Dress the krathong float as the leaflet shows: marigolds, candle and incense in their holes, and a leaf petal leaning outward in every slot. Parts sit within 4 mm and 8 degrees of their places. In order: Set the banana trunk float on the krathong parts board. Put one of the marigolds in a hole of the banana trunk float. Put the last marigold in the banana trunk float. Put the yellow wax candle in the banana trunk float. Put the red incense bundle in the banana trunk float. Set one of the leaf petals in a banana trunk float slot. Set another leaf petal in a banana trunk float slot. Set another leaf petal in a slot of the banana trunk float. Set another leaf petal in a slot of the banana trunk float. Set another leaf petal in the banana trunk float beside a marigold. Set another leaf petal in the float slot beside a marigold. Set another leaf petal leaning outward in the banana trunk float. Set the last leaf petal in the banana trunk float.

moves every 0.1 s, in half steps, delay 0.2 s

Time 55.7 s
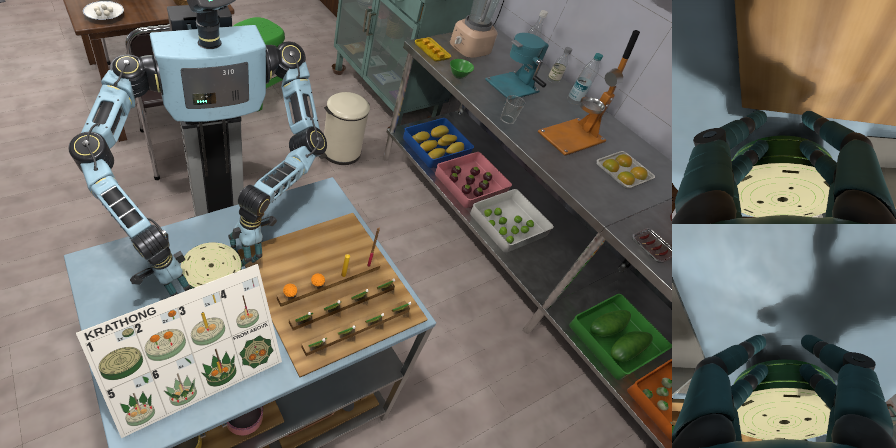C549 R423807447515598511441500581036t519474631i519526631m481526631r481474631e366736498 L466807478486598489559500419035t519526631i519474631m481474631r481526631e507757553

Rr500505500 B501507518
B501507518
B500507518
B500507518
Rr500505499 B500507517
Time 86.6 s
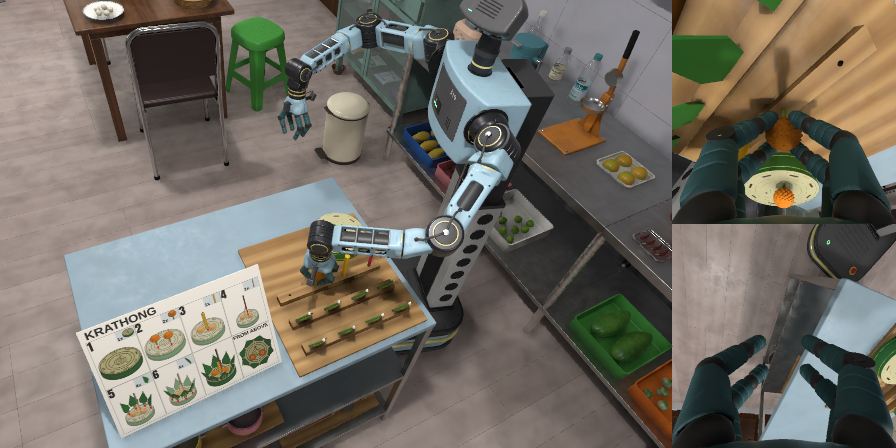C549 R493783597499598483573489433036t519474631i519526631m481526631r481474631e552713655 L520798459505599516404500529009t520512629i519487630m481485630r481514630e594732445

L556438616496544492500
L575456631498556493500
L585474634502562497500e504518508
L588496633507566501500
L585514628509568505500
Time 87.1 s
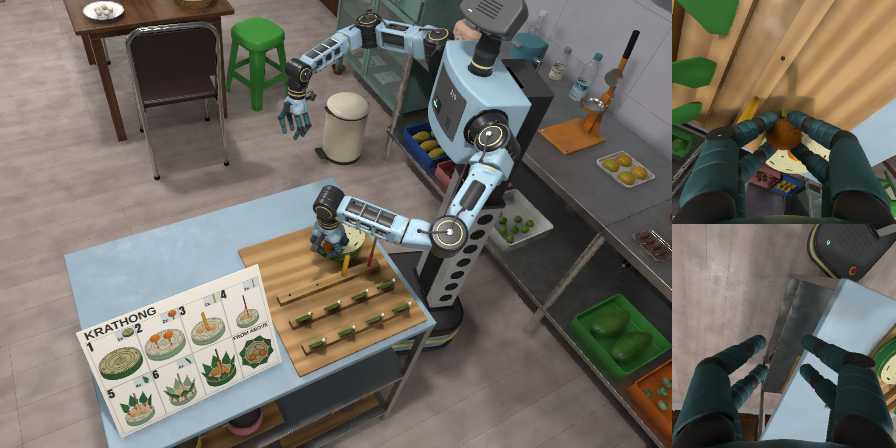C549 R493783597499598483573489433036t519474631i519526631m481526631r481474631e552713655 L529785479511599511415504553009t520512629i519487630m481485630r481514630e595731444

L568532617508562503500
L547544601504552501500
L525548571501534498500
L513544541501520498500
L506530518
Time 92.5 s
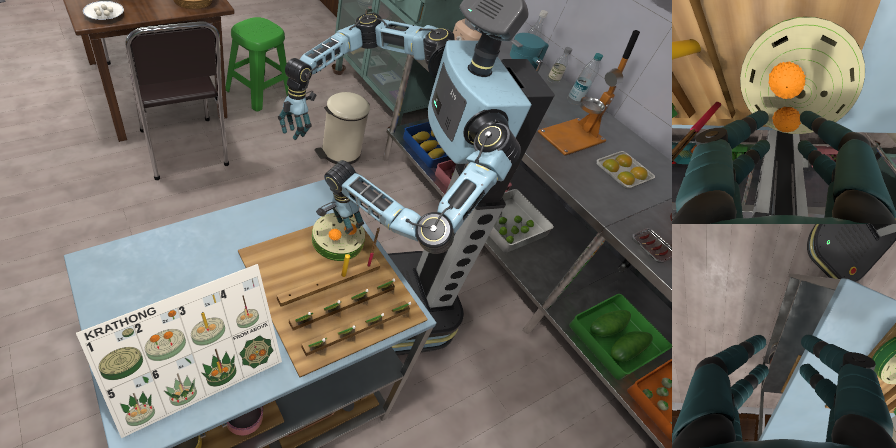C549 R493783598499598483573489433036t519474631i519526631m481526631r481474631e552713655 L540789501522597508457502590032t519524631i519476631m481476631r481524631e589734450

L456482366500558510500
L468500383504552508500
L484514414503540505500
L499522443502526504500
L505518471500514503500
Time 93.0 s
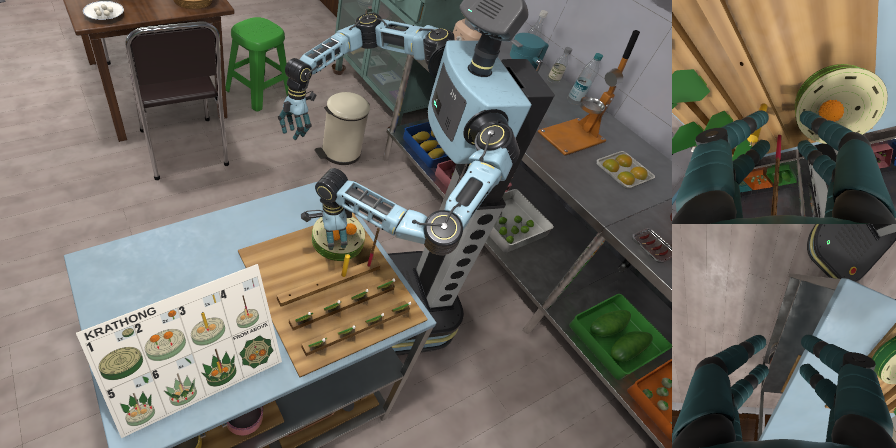C549 R493783597499598483573489433036t519474631i519526631m481526631r481474631e552713655 L530784475515599500495501600032t519524631i519476631m481476631r481524631e592726443

hold
hold
hold
hold
hold
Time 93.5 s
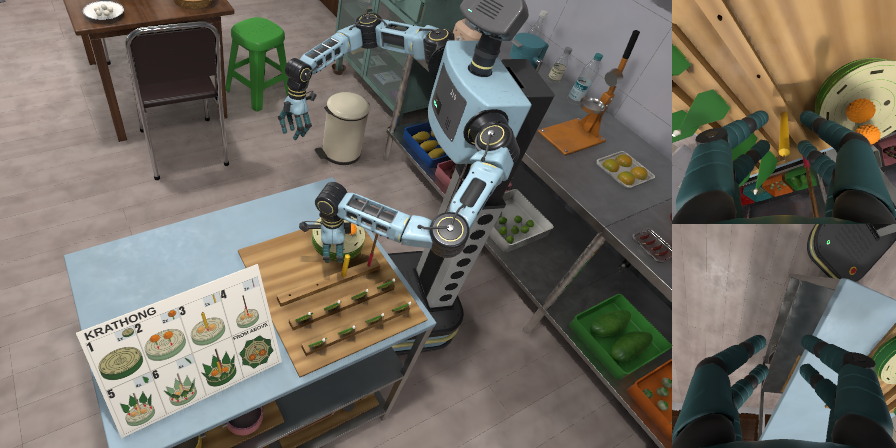C549 R493783597499598483573489433036t519474631i519526631m481526631r481474631e552713655 L530787470514599499503500600032t519524631i519476631m481476631r481524631e594726442

hold
L503498502
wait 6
L513514500t500495500i500505500m500505500r500495500
L524530499
L534542499t500498500i500502500m500502500r500498500
L534540499t500494498i500509497m500509497r500492497
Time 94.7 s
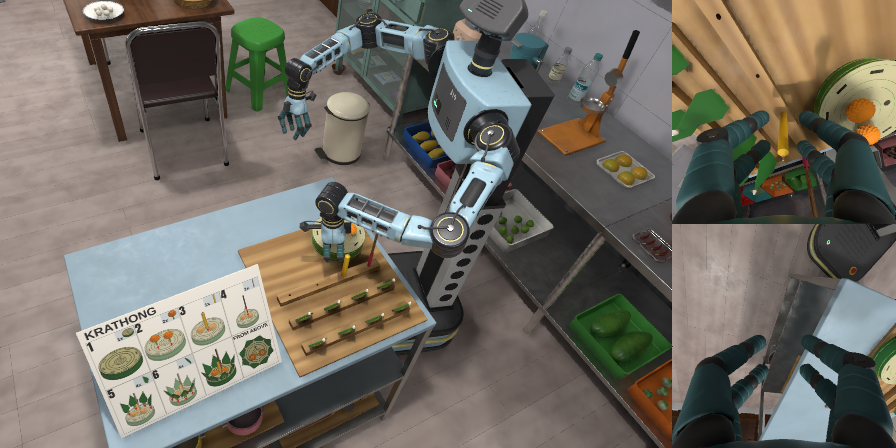C549 R493783597499598483573489433036t519474631i519526631m481526631r481474631e552713655 L531789470514599499503500600025t519521631i519479631m481479631r481521631e595727442

L524528499t500499500i500501500m500501500r500499500
Lt500495499i500507498m500507498r500493498
L506504499t500501501i500498501m500498501r500502501
Lr500502501
hold
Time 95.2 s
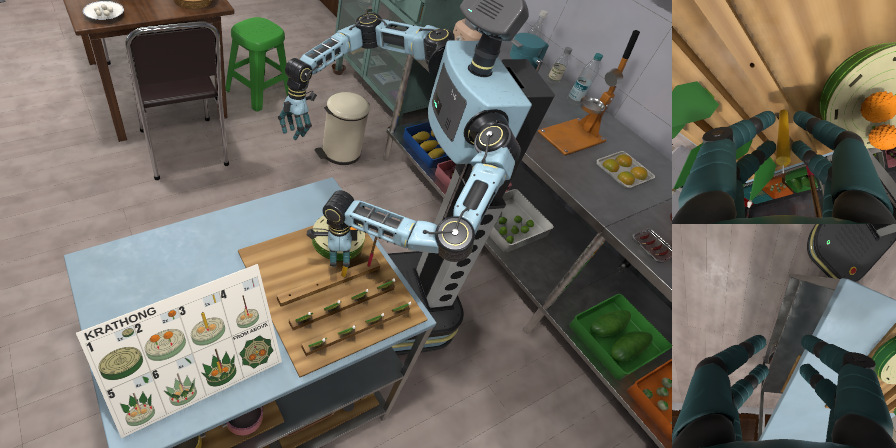C549 R493783597499598483573489433036t519474631i519526631m481526631r481474631e552713655 L535794470514599499503500600015t519516630i519485630m481485630r481515630e598728441

hold
Lm500513496r500487496
Lm500514495r500486495
Lm500513495r500486495
Lm500513494r500487494
hold
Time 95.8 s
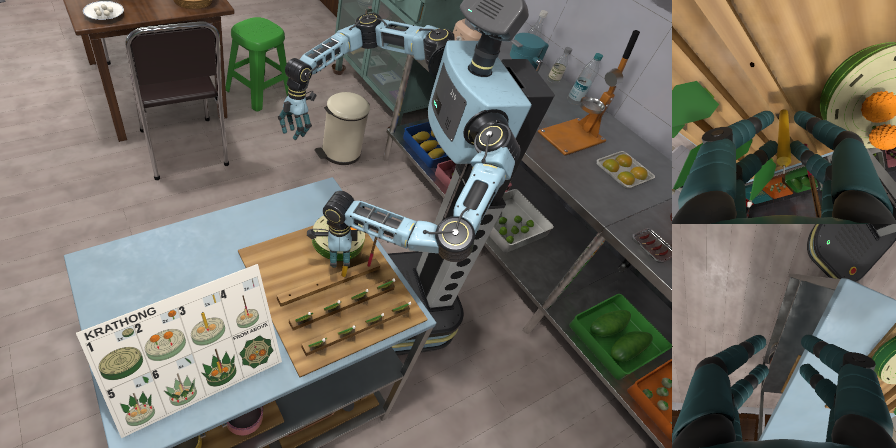C549 R493783597499598483573489433036t519474631i519526631m481526631r481474631e552713655 L535794470514599499503500600020t519518631i519482631m481487630r481513630e598728440

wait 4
L503482500
L502464501
L500442503
L500430510502502501500
L497418539503508505500
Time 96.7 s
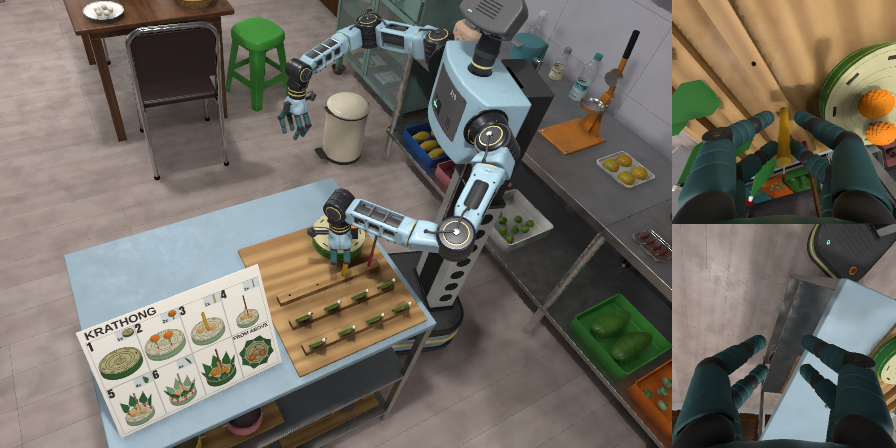C549 R493783597499598483573489433036t519474631i519526631m481526631r481474631e552713655 L535790470514599499503500600020t519518631i519482631m481487629r481513629e598727440

L493410573507518511500
L495416613509532512500
L495432642509546512500
L498464651502552504500
L497494643494554498500
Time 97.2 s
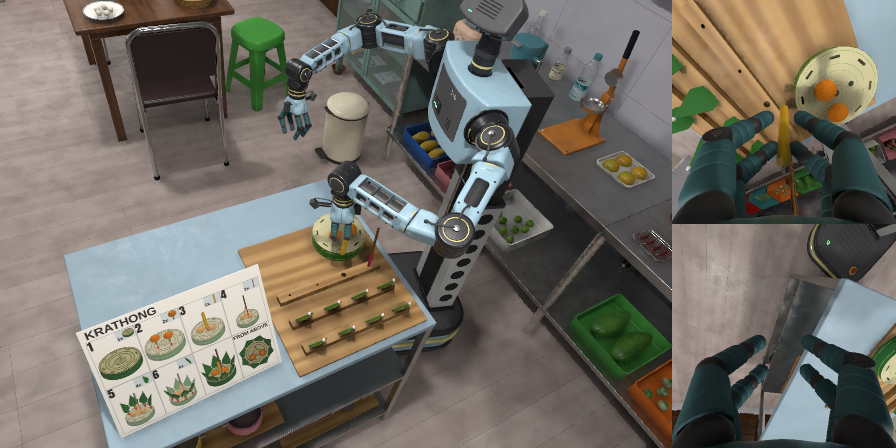C549 R493783597499598483573489433036t519474631i519526631m481526631r481474631e552713655 L534773486507600502519497598020t519518631i519482631m481487629r481513629e593724441

L494528617490548490500e417510580
L492552588489538489500e432508573
L493560553492524491500
L497556526
L501538508500506500500
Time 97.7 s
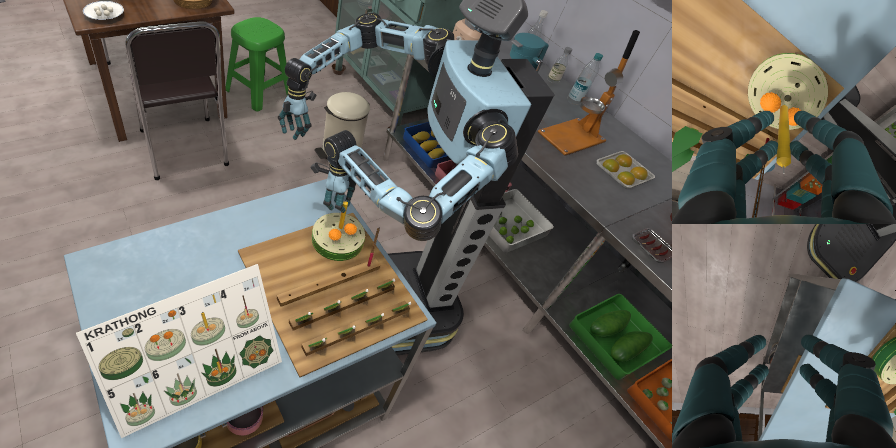C549 R493783598499598483573489433036t519474631i519526631m481526631r481474631e552713655 L532778509512599493548500587020t519518631i519482631m481487629r481513629e578727456

L503520500
hold
hold
hold
hold
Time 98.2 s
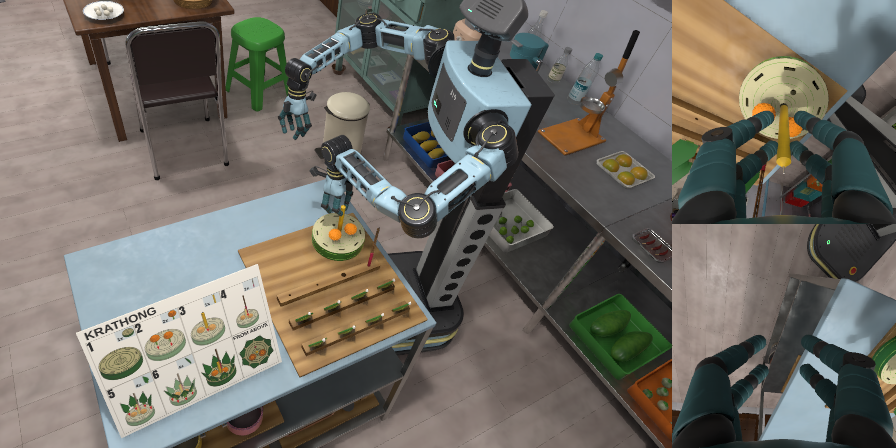C549 R493783598499598483573489433036t519474631i519526631m481526631r481474631e552713655 L532783510512599493551500586020t519518631i519482631m481487629r481513629e577728457

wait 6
L502500497
L502502497500498497500
L502506497
L504510498
L503512500
L503514500
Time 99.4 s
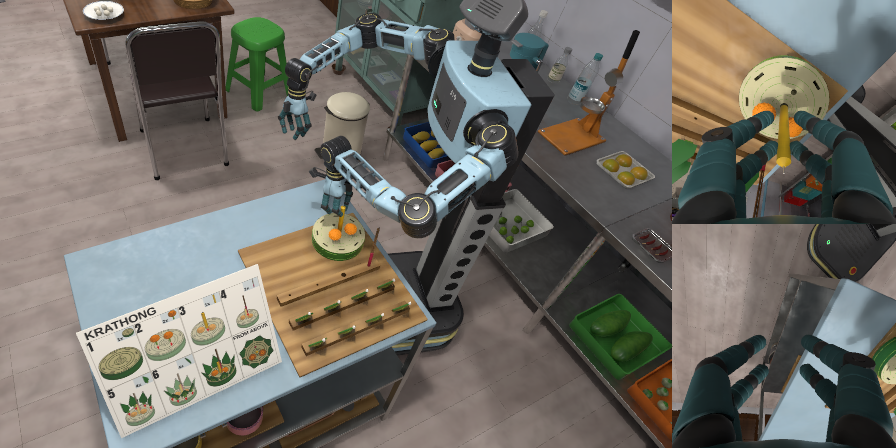C549 R493783598499598483573489433036t519474631i519526631m481526631r481474631e552713655 L532784510513599493550500587020t519518631i519482631m481487629r481513629e577728458

L501514498
L502514497
L504514498
L503514500
L503514500
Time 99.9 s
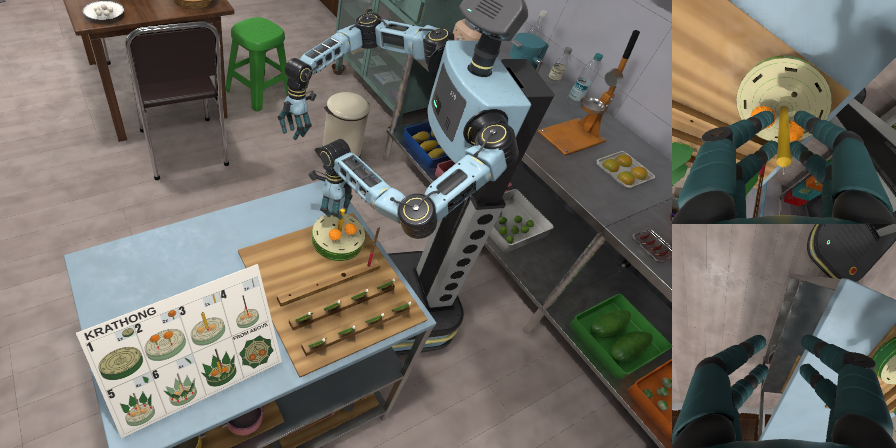C549 R493783598499598483573489433036t519474631i519526631m481526631r481474631e552713655 L532787510513599493550500587020t519518631i519482631m481487629r481513629e578729458

L503514500
L503510500
hold
hold
hold
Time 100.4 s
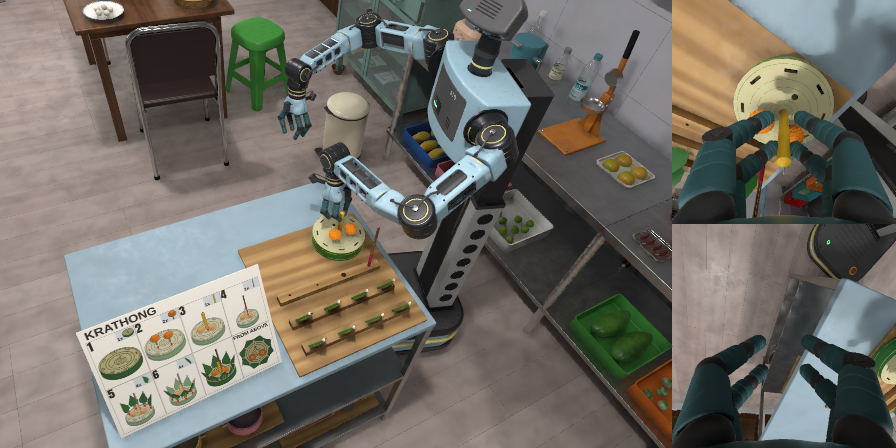C549 R493783598499598483573489433036t519474631i519526631m481526631r481474631e552713655 L532790510513599493550500587020t519518631i519482631m481487629r481513629e578730458

Lm500509496r500491496
Lm500503499r500497499
Lt500501500i500499500m500499500r500501500
Lt500503500i500497500m500497500r500503500
Lt500503500
hold
L500496500m500497501r500503501
L492482504m500496501r500504501
L483466509499502502500m500496501
L478450505499506502500m500497501r500503501
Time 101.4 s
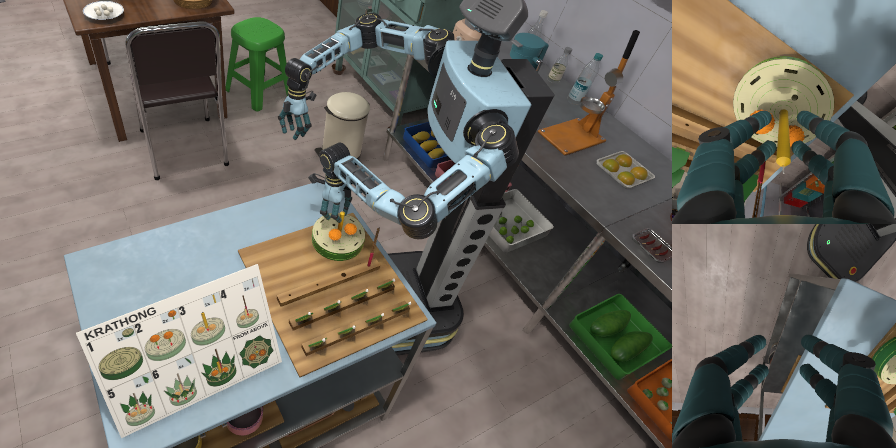C549 R493783598499598483573489433036t519474631i519526631m481526631r481474631e552713655 L531789510513599493550500587026t519521631i519479631m481482630r481518630e577730459

L482440496496514502500
L499432469490528500500
L521434445485542496500m500499500e498444468
L541448423479550491500e506424451
L555474411477550487500e515422446
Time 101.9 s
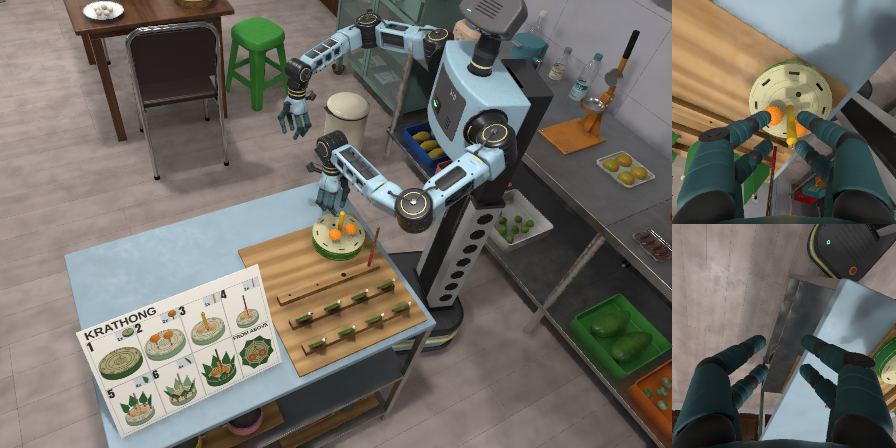C549 R493783598499598482573489433036t519474631i519526631m481526631r481474631e552713655 L529777507511598487561504579026t519521631i519479631m481480631r481520631e575724457

L562512409481546485500e531448445
L565546421487540487500
L567576448488532486500
L567592479488524483500
L565596508483516479500
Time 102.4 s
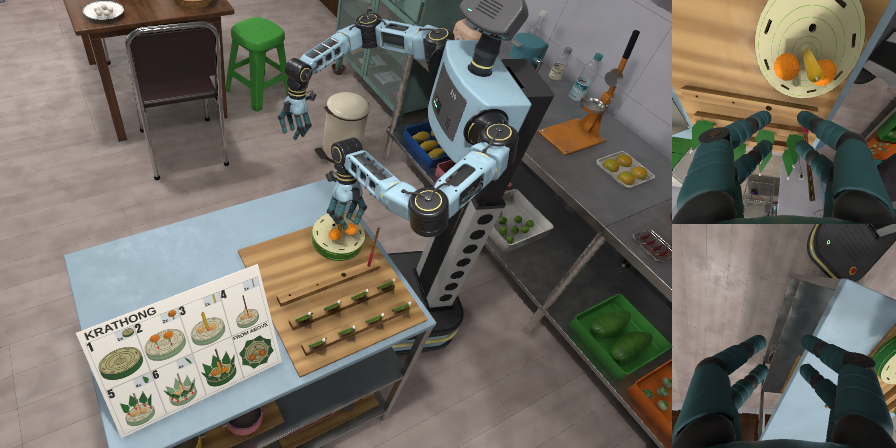C549 R493783598499598483573489433036t519474631i519526631m481526631r481474631e552713655 L541780490512595471583506555026t519521631i519479631m481479631r481521631e581715447

L560590524483512479500
L551570520485506483500
L538550510489504489500
L526528500
hold
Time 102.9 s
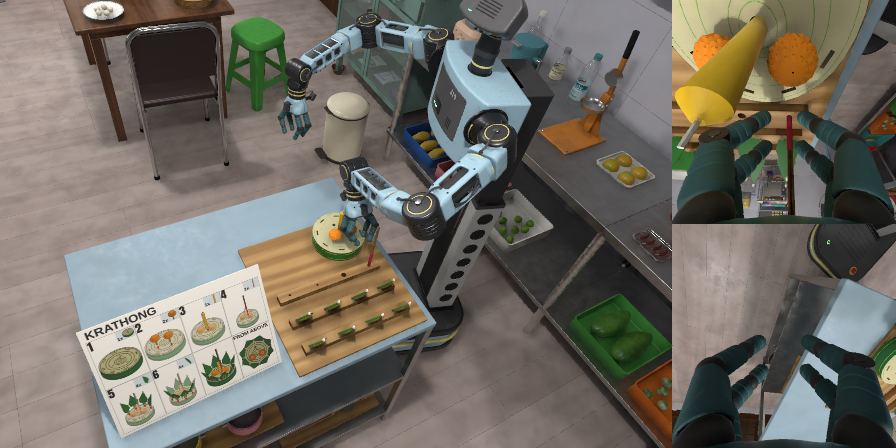C549 R493783598499598483573489433036t519474631i519526631m481526631r481474631e552713655 L552797492522589460588500548026t519521631i519479631m481479631r481521631e579723453

hold
hold
hold
hold
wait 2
L511506483t500495500i500505500m500505500r500496500
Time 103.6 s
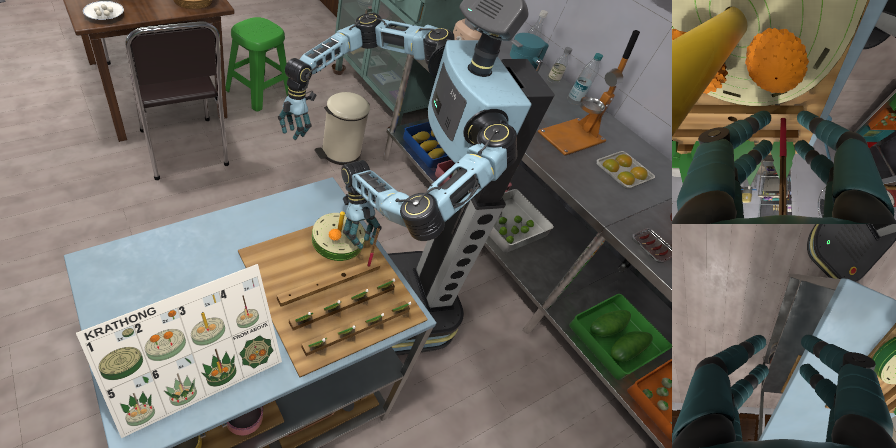C549 R493783598499598483573489433036t519474631i519526631m481526631r481474631e552713655 L554798492522588459588500547026t519521631i519479631m481479631r481521631e579724453

L519512466
L526518454t500499500i500501500m500501500r500499500
L526518454t500494498i500508497m500508497r500491497
L518512468t500499500i500501500m500501500r500499500
L511506483t500495498i500507498m500506498r500494498
Lt500501500i500498501m500498501r500502501
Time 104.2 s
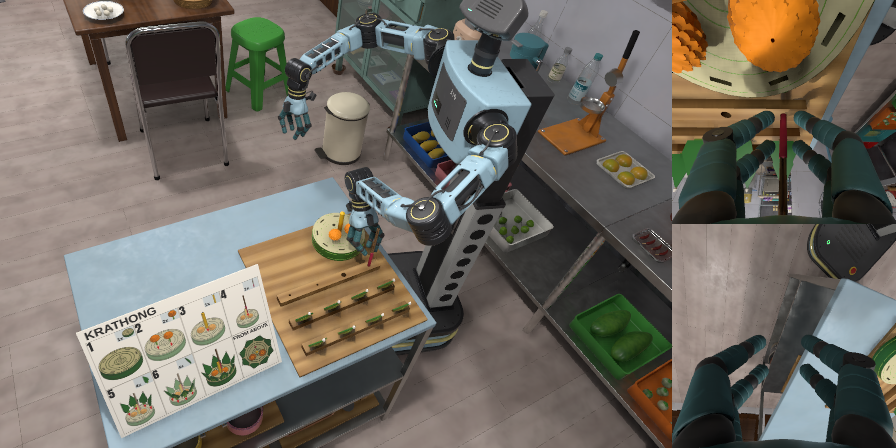C549 R493783597499598483573489433036t519474631i519526631m481526631r481474631e552713655 L557801485522588459588500547014t519515630i519485630m481485630r481515630e584723448

Lt500501501
hold
hold
Lm500514495r500486495
Lm500514495r500486495
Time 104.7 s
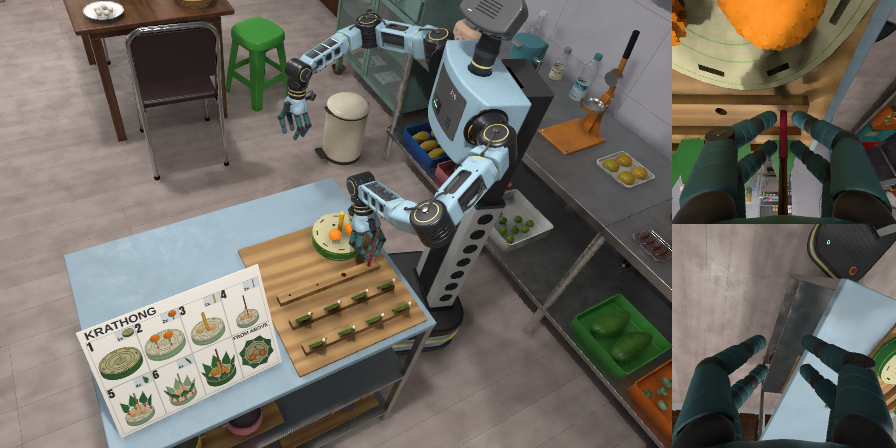C549 R493783598499598483573489433036t519474631i519526631m481526631r481474631e552713655 L558802484522588459588500547015t519516631i519484631m481484630r481515631e584723448

Lm500513494r500487494
Lm500513494r500487494
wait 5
L503486500
L503468500
L502448501
